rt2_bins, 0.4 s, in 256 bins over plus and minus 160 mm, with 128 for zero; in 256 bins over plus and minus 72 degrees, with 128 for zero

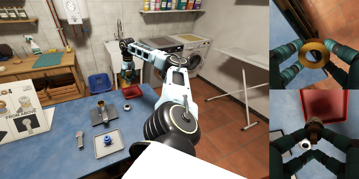R 377 -633 1034, -1 1 -100, -79 -61 0, 17, tips 18 -17 130, 19 17 130, -19 4 125, -19 -5 126. L 547 193 1043, 0 0 -100, -24 97 0, 28, tips 19 21 129, 19 -23 130, -19 -21 130, -19 21 130. Base. Head -66 39. Camera 88 -80 1449, 31 -71 -63, -91 -41 0

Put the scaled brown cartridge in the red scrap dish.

0 123 109 81 128 128 124 250 128 128 128 128 128 128 128 128 128 128 128 128 128 128 128 128 128 128 225 128 128 128 128 128 128 128 128 128 128 128 128 128 128 128 128 128
